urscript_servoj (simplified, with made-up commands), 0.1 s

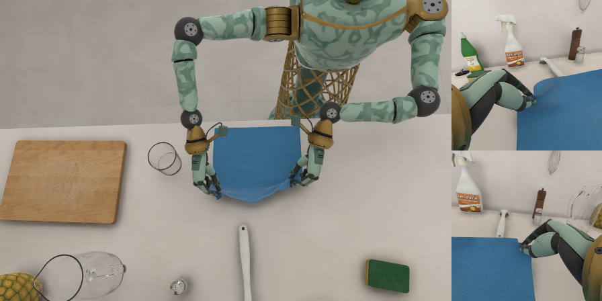R joints 154 71 0 95 -6 -4 -23, 483 -354 62, 42 50 -76, 88 -43 20, 0, tips 13 39 104, 13 52 104, 5 37 56. L joints 84 -2 85 91 21 71 -47, 460 -151 53, 32 -60 -74, -95 -25 -20, 0, tips 14 -33 104, 14 -45 104, 6 -37 56. Torso joints 665. Camera 654 -245 923, -31 -10 -95, -1 99 -10
right: servoj([2.6890, 1.2324, 0.0045, 1.6520, -0.1096, -0.0729, -0.4096])
right: rq_move(255)
right: set_thumb([0.013, 0.039, 0.104])
right: set_index([0.013, 0.052, 0.104])
right: set_middle([0.005, 0.037, 0.056])
left: servoj([1.4603, -0.0350, 1.4854, 1.5819, 0.3680, 1.2456, -0.8278])
left: rq_move(255)
left: set_thumb([0.014, -0.033, 0.104])
left: set_index([0.014, -0.045, 0.104])
left: set_middle([0.006, -0.037, 0.056])
set_torso([0.665])

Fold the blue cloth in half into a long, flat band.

right: servoj([2.8847, 1.3597, -0.0810, 1.6113, -0.1969, -0.2513, -0.5167])
right: set_thumb([0.013, 0.041, 0.102])
right: set_index([0.014, 0.050, 0.104])
right: set_middle([0.005, 0.038, 0.056])
left: servoj([1.4800, 0.0577, 1.4590, 1.6854, 0.3062, 1.1255, -0.8576])
left: set_thumb([0.013, -0.035, 0.103])
left: set_index([0.014, -0.042, 0.103])
left: set_middle([0.006, -0.037, 0.057])
